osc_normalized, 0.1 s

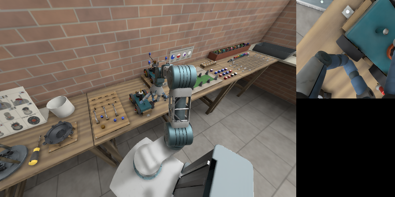R 278 -390 939, 8 16 -98, 88 -47 -1, 0, tips 0 -7 157, 121 0 141, 0 7 157, -120 0 141. Base. Head -54 46. Camera -13 98 1558, 40 -56 -72, -81 -59 0

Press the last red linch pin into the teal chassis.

[-0.002, 0.002, -0.020, 0.000, 0.000, 0.000, 1.00, 0.000, 0.000, 0.000, -0.017, 0.000, 0.013, 0.000, -0.008, -0.006, 0.009, 0.000, 0.006, 0.000, 0.000, 0.000, 0.000, 0.000]
